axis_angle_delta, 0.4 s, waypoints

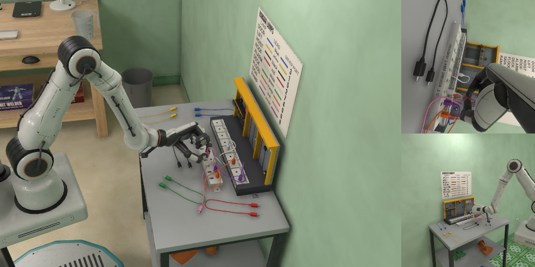R 680 -46 899, 58 -69 -43, 80 58 15, 0, tips 25 52 154, 27 79 157, 9 64 89, -14 61 79, -31 59 72. Base. Camera 66 -1074 2033, 37 66 -65, 89 -45 4

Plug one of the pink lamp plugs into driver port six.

position: 2.6 2.1 0.6; rotation: -0.07 0.31 -0.95 14.4; thumb: 0.2 1.4 -0.6; index: 0.2 -1.3 -0.8; middle: 0.0 0.0 0.0; ring: -0.1 0.0 0.0; little: 0.1 0.0 0.0
base: 0.0 0.0 0.0
